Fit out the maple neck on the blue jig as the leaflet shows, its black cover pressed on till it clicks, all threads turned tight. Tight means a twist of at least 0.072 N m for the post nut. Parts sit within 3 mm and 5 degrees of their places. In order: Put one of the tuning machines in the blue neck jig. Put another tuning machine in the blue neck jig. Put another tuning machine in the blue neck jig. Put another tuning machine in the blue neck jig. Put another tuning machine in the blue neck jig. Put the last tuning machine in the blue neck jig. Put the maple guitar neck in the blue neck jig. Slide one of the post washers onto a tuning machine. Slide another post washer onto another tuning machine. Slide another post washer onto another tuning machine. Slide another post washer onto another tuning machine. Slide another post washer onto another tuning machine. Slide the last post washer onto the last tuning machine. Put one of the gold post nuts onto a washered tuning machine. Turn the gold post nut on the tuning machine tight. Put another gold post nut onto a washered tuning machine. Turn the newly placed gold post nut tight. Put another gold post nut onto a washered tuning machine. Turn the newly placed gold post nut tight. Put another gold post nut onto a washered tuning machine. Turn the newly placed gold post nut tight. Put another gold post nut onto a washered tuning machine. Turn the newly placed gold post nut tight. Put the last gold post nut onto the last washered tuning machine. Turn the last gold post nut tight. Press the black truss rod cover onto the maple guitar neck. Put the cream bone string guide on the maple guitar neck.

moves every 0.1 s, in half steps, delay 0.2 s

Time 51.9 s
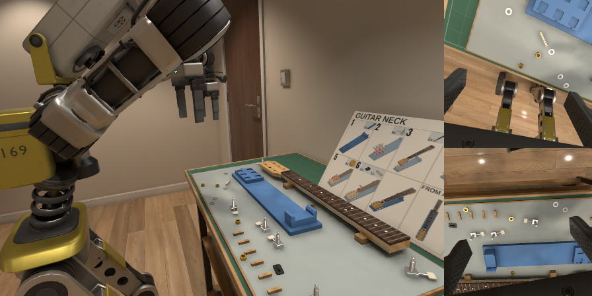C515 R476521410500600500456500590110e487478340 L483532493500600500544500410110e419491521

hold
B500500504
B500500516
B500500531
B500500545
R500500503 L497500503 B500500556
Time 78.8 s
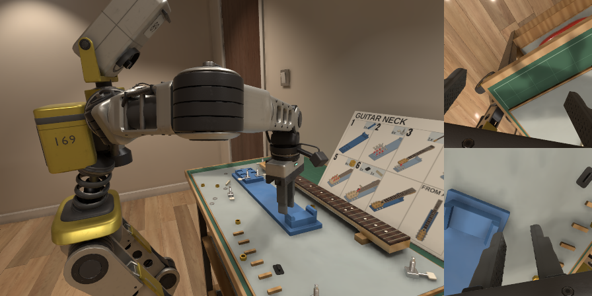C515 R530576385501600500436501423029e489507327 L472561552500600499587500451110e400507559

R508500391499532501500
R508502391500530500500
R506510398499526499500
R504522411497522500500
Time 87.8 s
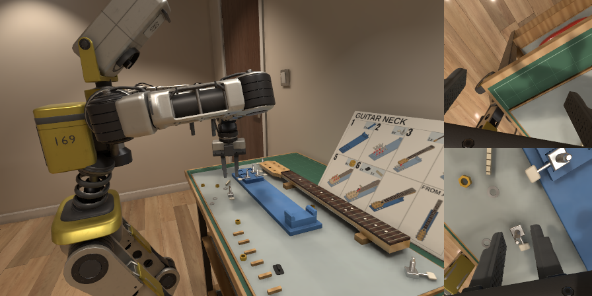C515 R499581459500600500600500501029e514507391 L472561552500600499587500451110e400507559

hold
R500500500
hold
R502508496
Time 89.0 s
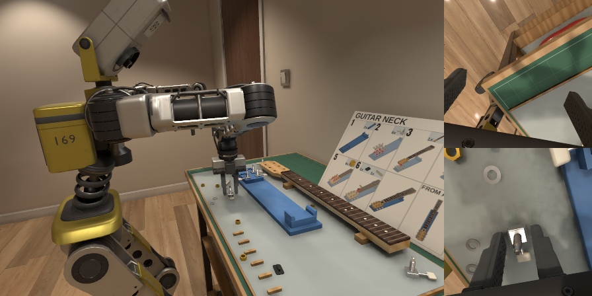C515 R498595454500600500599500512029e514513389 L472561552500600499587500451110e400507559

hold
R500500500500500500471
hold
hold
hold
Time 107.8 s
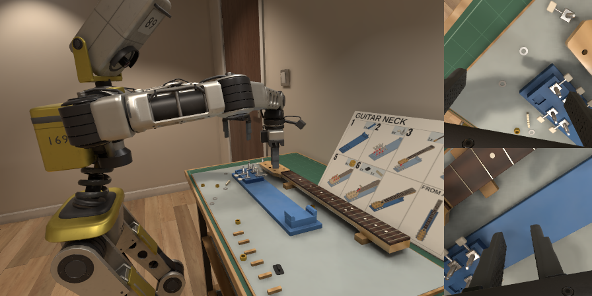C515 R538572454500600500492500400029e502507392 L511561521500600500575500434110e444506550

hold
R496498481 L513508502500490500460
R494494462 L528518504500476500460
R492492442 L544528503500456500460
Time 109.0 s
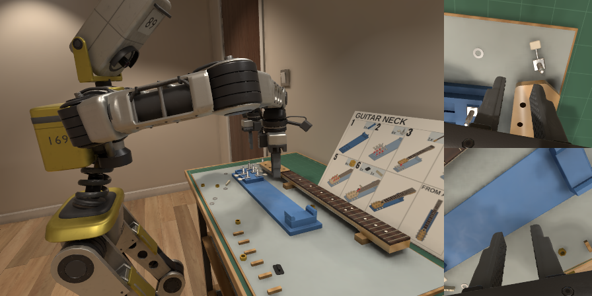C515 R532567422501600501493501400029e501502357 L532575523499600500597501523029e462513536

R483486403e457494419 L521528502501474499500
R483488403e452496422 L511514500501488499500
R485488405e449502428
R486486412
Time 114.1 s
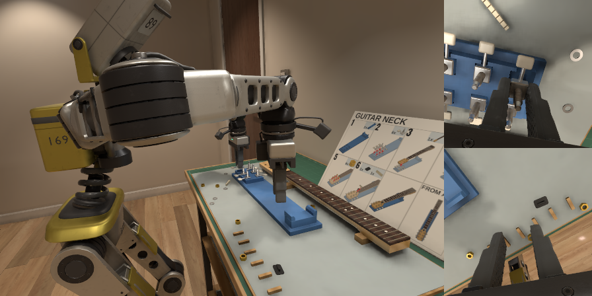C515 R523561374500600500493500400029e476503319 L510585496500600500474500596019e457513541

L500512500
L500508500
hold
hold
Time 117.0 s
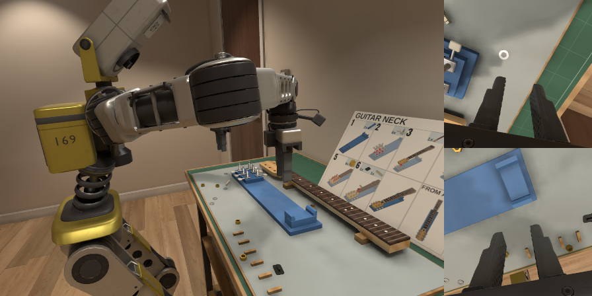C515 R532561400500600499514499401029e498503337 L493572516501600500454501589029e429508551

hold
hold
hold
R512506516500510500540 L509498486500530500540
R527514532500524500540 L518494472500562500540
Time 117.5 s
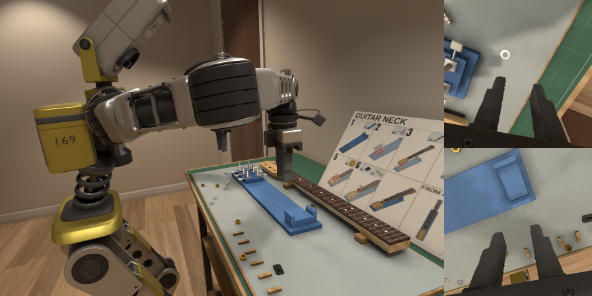C515 R532561399500600500513500401029e497503336 L493572516501600500455500589029e430508550

R540524548500544500540 L521494467500578500540
R549530561500562500518 L519494468500586500540
R557530570500580500500 L518494472500590500539
R561532574501592499500 L516496474500592500500
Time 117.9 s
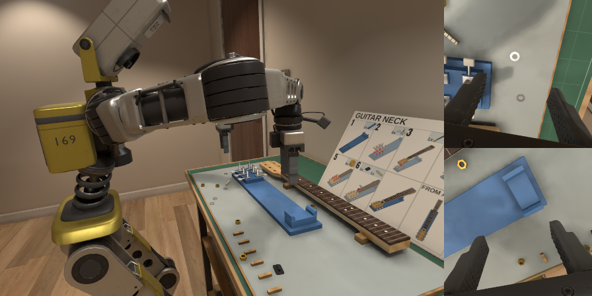C515 R537564406500600500494500400071e502503343 L496571511501600500492500600070e434508548

R563534576500598497500e531508592 L515496475500592500500
R561534574499596499500e525508600 L513494476500592500500
R557530570500582500500 L513496476500592500500
R552524564501566499500 L515496478500590500500
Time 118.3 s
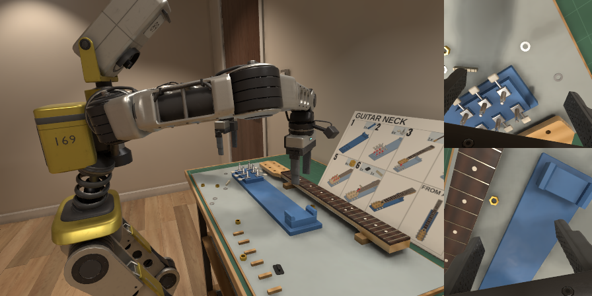C515 R551571421500600500433500426080e511504363 L500569505500600500558500581109e440508544

R540516548500544497500 L515496478500590500500e522496482
R529508533500526497500 L515496475500592500500e517494484
R515502516501512499500 L515494475500592500500
L516494476500592500500
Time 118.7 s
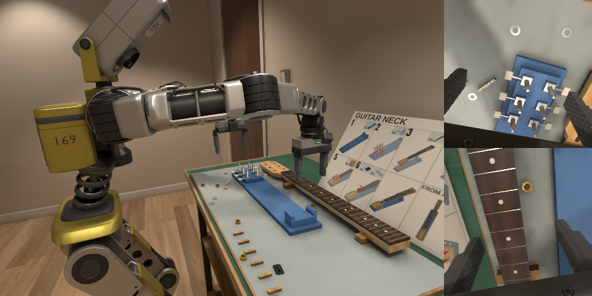C515 R562576435499600500405499468080e514508383 L503569500500600500597501524109e444508541

R501498501 L515494475500592500500
L515496475500590500500
L518496472500590500500
L519494471499590499500
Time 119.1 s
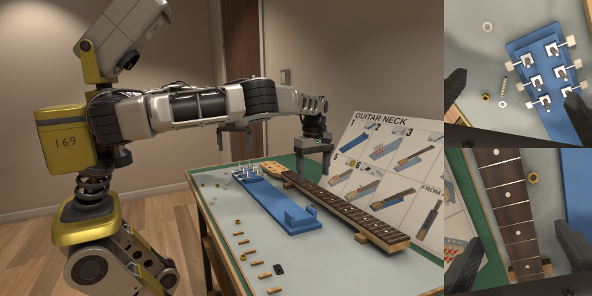C515 R564576437500600500404500473080e514510386 L506567494499600500589501455109e448508537

L518494469499580499500
L518494472501562499500
L512498483501536499500
L503500494
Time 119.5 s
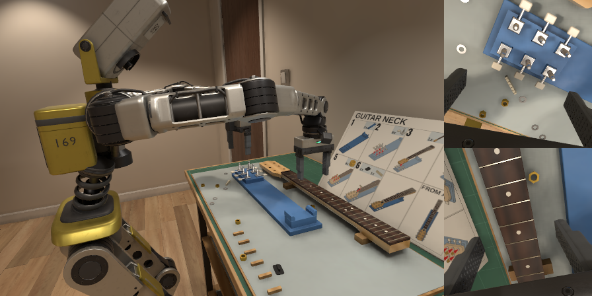C515 R564577437500600500404500473080e514510386 L510566488500600499542500409109e453509532

hold
hold
R501518504
R501540510
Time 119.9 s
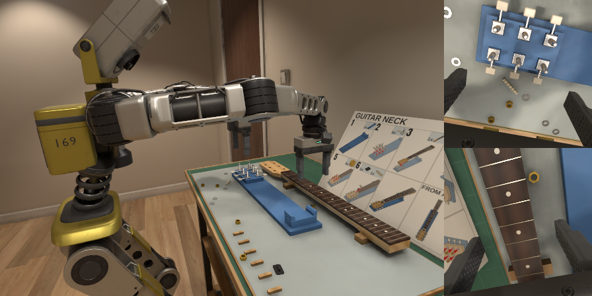C515 R564577437500600500404500473080e514510386 L512566485500600500527500404109e454509530

R500556508
R500560506499498499500
R500550503
R500536503500500500500
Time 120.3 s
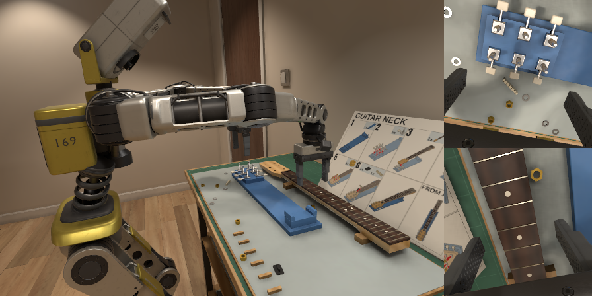C515 R564584439500600500404500473080e514514389 L512566485500600500528500404109e454509530

R500518500
hold
hold
hold
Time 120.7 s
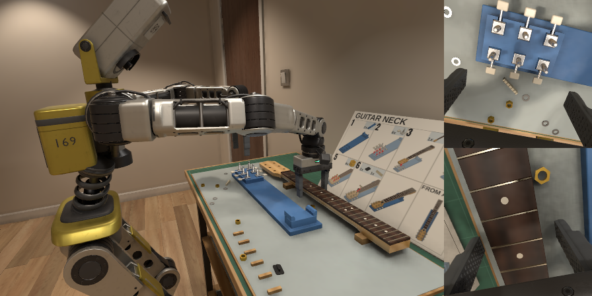C515 R564592439500600500404500472080e514519391 L512566485500600500528500404109e454509530

R500500500500500500460
R500500500500500500460
R500500500500500500460
R500500500500500500490
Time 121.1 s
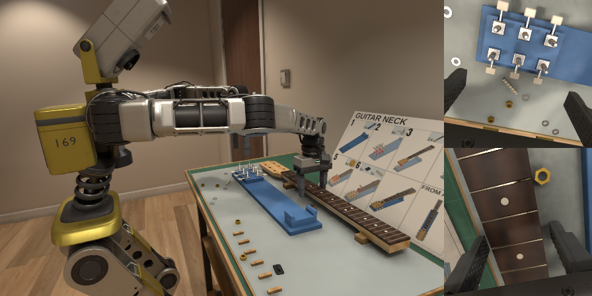C515 R564592439500600500404500472053e514519391 L512566485500600500528500404109e454509530

R500498500500500500490
R500488500500500500490
R500474500
R501454501
R496438498
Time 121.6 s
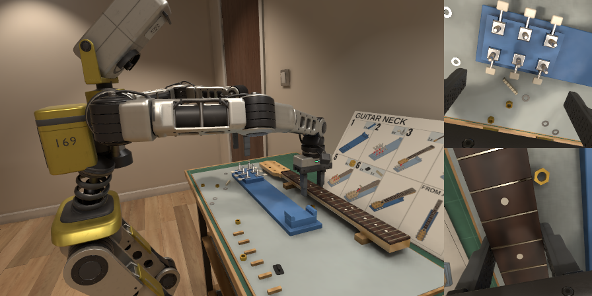C515 R564591439500600500404500472048e514518391 L512566485500600500528500404109e454509530

R479438489
R460448480
R444468473
R434486468
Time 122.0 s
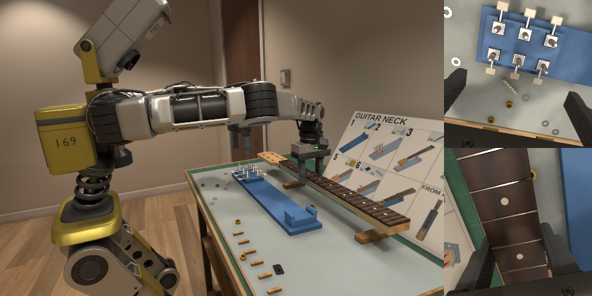C515 R561580437500600500404500472048e514512386 L512566485500600500528500404109e454509530

R430496467500500500500
R430498467
R439498470
R447500476501502501500
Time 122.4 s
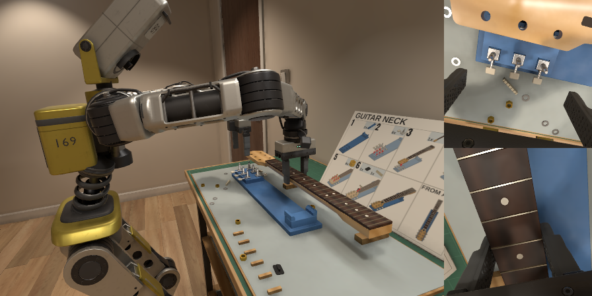C515 R546577431501600500404501472048e513506371 L512566485500600500528500404109e454509530

R461498482e492490474
R472498488
R486498494
hold
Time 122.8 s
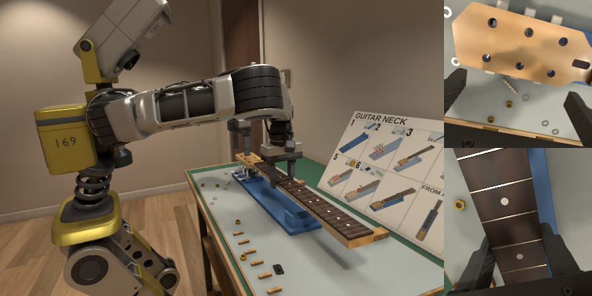C515 R536578426500600501404500474048e511505361 L512566485500600500528500404109e454509530

hold
R497504500
R494514500
R497520500497500500500
R499520499
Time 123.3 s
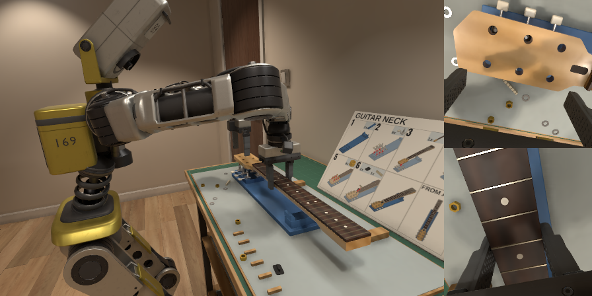C515 R535578425500600501404500473048e510505360 L512566485500600500528500404109e454509530

R499520499
R500520500
R500518500
R500516500
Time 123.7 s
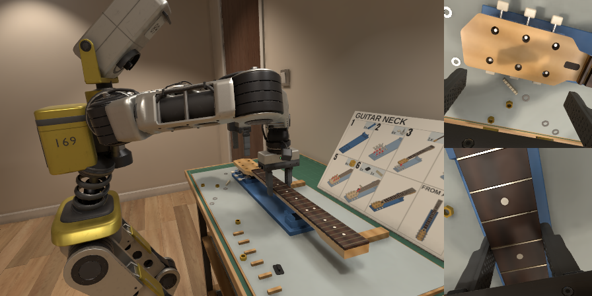C515 R534584425500600500404500473048e511507361 L512566485500600500528500404109e454509530

hold
hold
R499498499
hold
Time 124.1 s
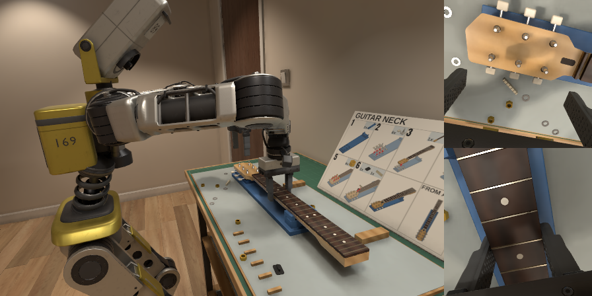C515 R534587425500600500404500473048e511509362 L512566485500600500528500404109e454509530

R499502499500500500540 L500498500500500500460
R499502499500500500540 L500498500500500500460
R499500499500500500540 L500500500500500500460
R500500500500500500530 L500500500500500500460
L500500500500500500467
hold
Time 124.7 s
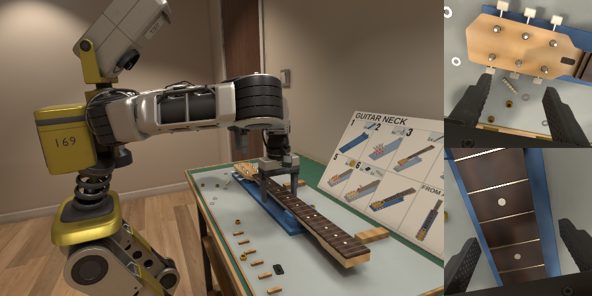C515 R534588425500600500404500473089e511509361 L512566485500600500528500404058e454509530

R500498500 L499502501
R500480500 L490506512
R499460499 L478514526
R496442487 L465522541
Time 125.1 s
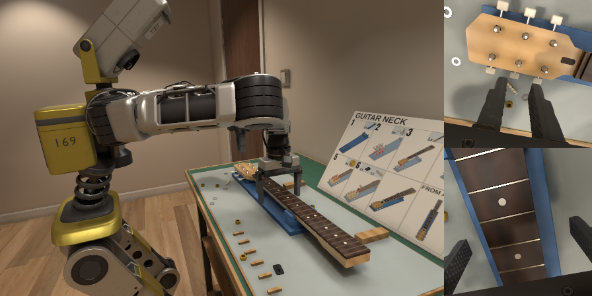C515 R534587425500600500404500473110e511509362 L512566485500600500528500404025e454509530

R494434470 L456528552
R488442440500494500500 L450534561
R483458415500486500500 L447538566
R482468402500480500500 L453542558
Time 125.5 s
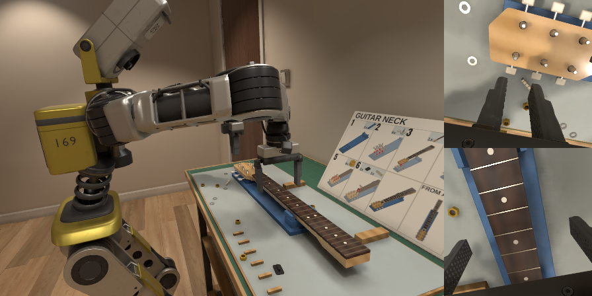C515 R533576422500600500404500473110e509504356 L505570494500600500528500404025e447511538

R479474399499478501500 L462544544500500503500
R478476397499476501500 L474538530
R479476399499476501500 L485530519
R482478405499478501500 L493516510
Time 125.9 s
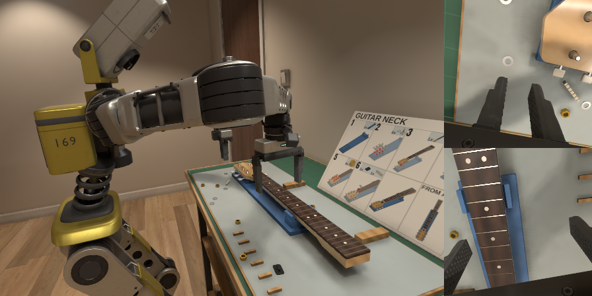C515 R529568402500600500408501460110e498504337 L494580507500600500528500404025e435516547

R484480413500482500500
R487484430500488500500 L500500500
R489488450499494501500
R494494473
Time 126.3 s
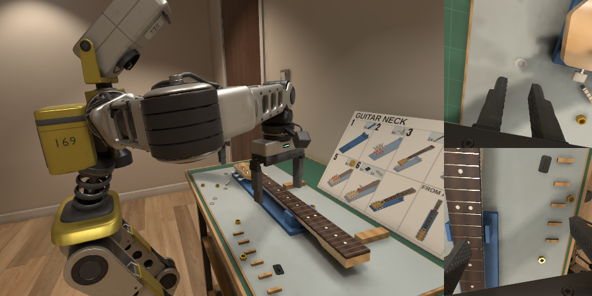C515 R524563381501600501416501446110e482510322 L492584510499600500528500404025e433517549

R497498491499498501500
R501500499
hold
L501502499
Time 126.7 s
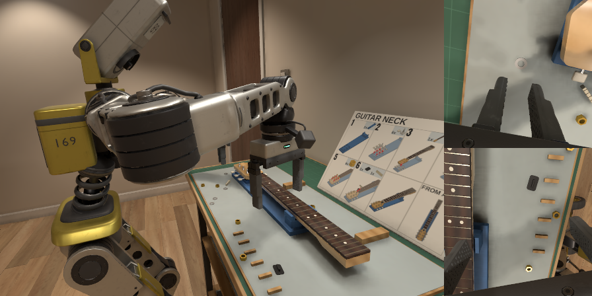C515 R522561374500600500418500443110e477512318 L492584510499600500528500404025e433517549

L506514500
L510532502501500499500
L513544502
L513548502
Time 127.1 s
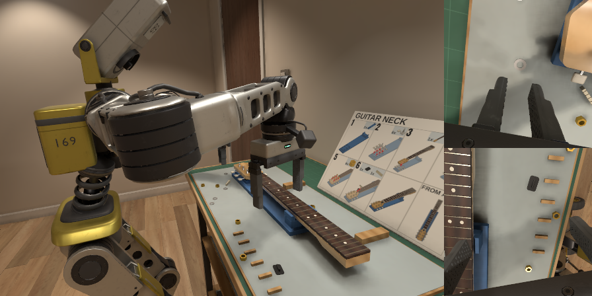C515 R523561374500600500418500443110e477512318 L493585510499600500528500404025e434518548

L506540500
L501528501
L500514500
hold
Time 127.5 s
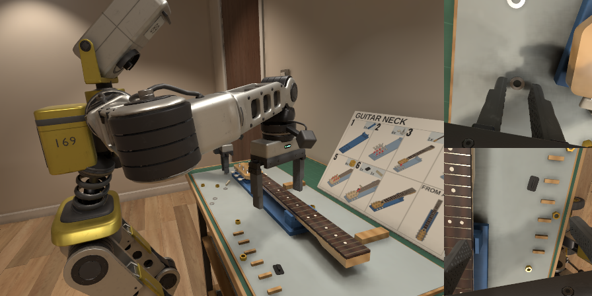C515 R523561374500600500418500443110e477512318 L495595510500600500528501404025e436522547

hold
L500498500499500499475
hold
hold
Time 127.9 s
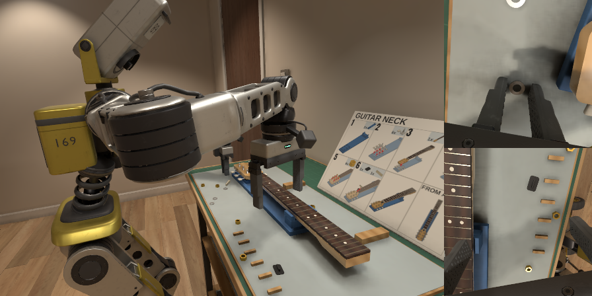C515 R523561374500600500418500443110e477512318 L495597510500600500528500404025e436523546

hold
L500498500
L500482500
L501460501
L500440500
L503426494
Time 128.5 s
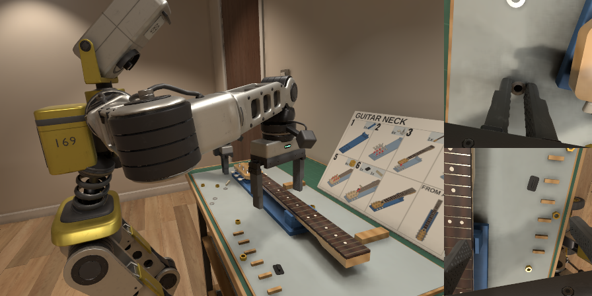C515 R523561374500600500418500443110e477512318 L495595510501600500528500404016e435523547

L525424477e526458487
L544432459e548464469
L552452454
L551474452
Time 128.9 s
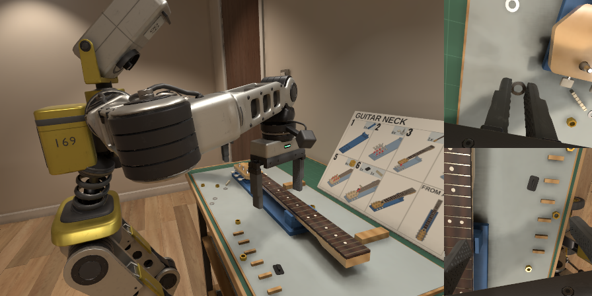C515 R522561374500600500418500443110e477512318 L497580508501600500528499404016e437515546

L541486462
L529492473
L516496488
hold
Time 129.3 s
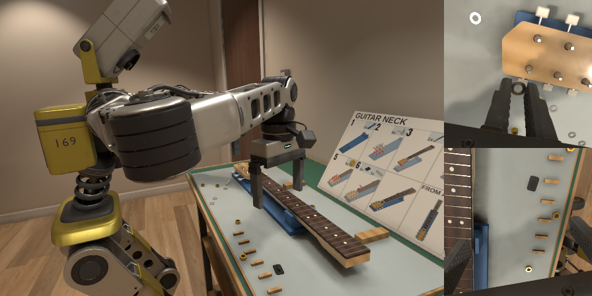C515 R523561374500600500418500443110e477512318 L508572498500600500528500404016e448512537

L500500500
hold
L500502500
L499514499
L499526499
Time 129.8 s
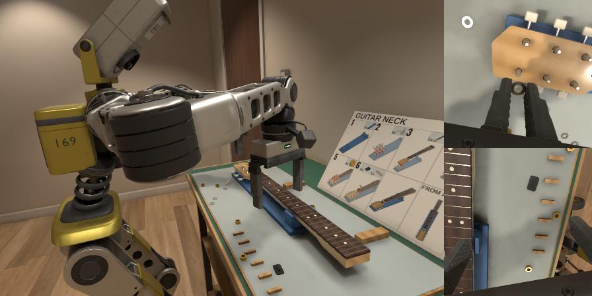C515 R523561374500600500418500443110e477512318 L510572496501600500528500404016e449512536

L497534497
L497536500
L497536500
L500530500
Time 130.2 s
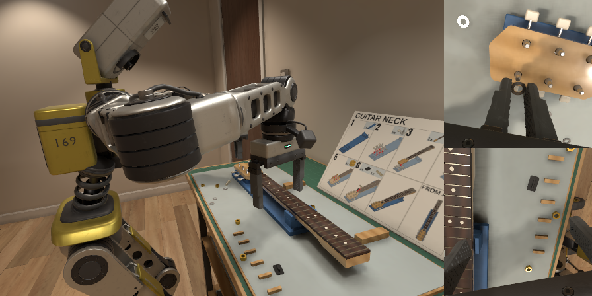C515 R523561374500600500418500443110e477512318 L510576496500600500528500404016e450515536

L500522500
L500516500
L499510499
hold
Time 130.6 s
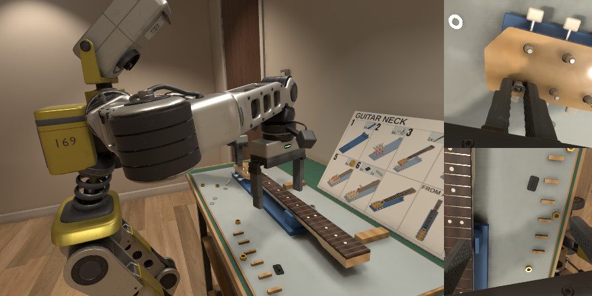C515 R523561374500600500418500443110e477512318 L509583496501600500528500404015e450518535

hold
L499488499
L499472499
L500456500499500501500
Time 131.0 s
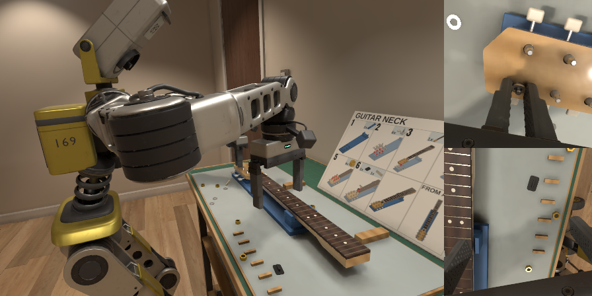C515 R523561374500600500418500443110e477512318 L509584496501600500528500404015e450518535

L499452501
L500460500
L500470500
L500484500
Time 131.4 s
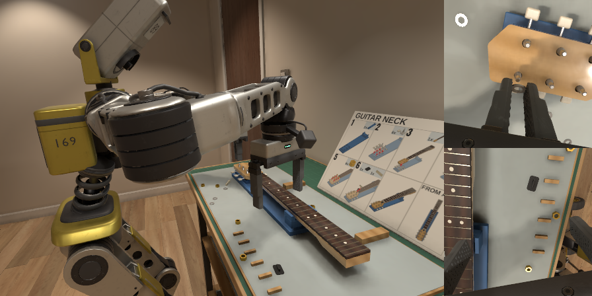C515 R523561374500600500418500443110e477512318 L509576495500600499528499404015e449514536

L500494500
hold
hold
L501514501
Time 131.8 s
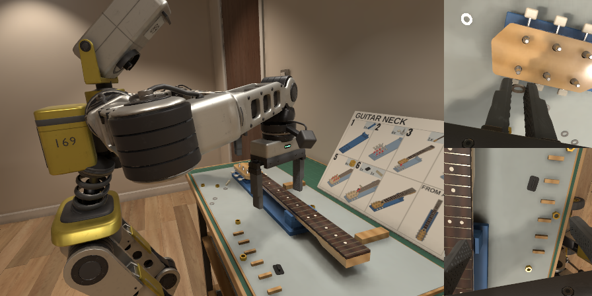C515 R523561374500600500418500443110e477512318 L509571495500600499528499404015e449513536

L501528501
L501536501501500501500
L504536502
L503536500501500499500
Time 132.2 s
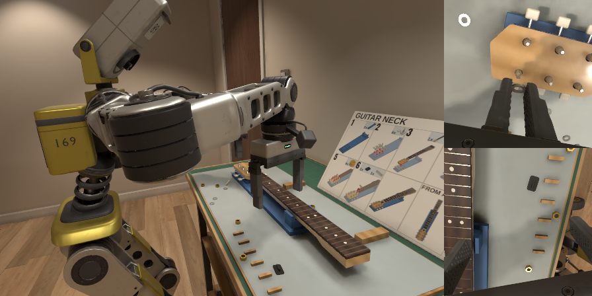C515 R523561374500600500418500443110e477512318 L509575496500600500528500404015e449514536

L500532500
L500524500
L500514500
L501508501
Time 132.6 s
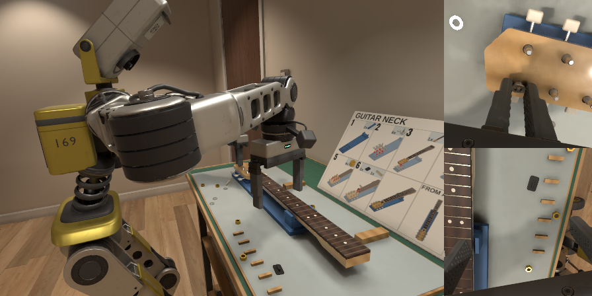C515 R523561374500600500418500443110e477512318 L510583496500600500527500404015e450518535

hold
hold
L501488501
L501472501
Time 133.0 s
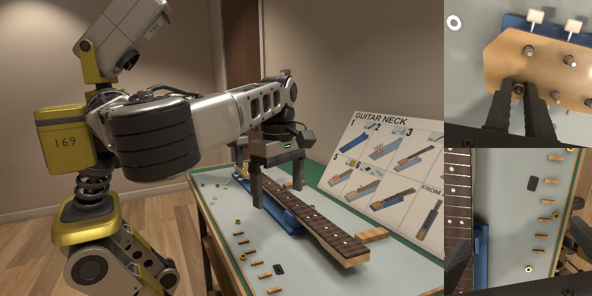C515 R522561374500600500418500443110e477512318 L510584496500600500528500404015e450519535

L500456500
L499452499
L500460500
L500470500
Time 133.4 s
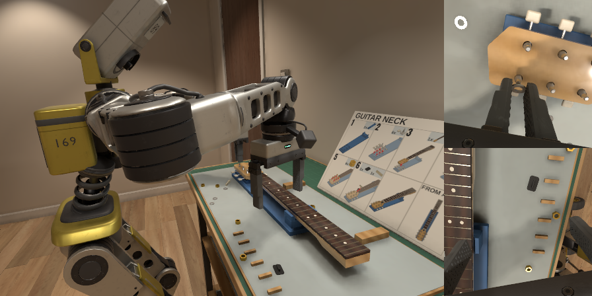C515 R523561374500600500418500443110e477512318 L510577496500600500528500404015e450516535

L500484500
hold
hold
L487506512
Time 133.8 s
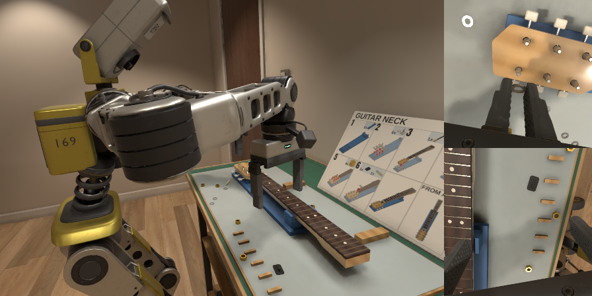C515 R523561374500600500418500443110e477512318 L510571496500600500528500404015e450513535

L472514526
R499500501 L458524540497500500500e455502540
L450534547e451508544
L453552544
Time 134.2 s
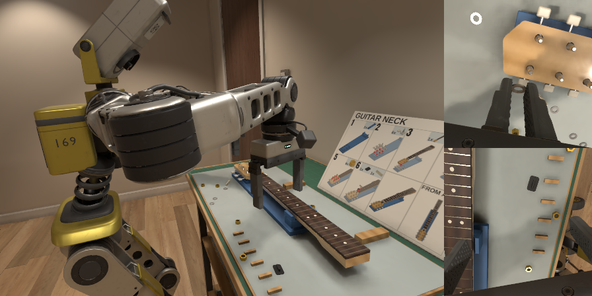C515 R523561374500600500418500443110e477512318 L506574500500600500527500404015e447513538

L461572537
L474574525
L487564512
L494546505
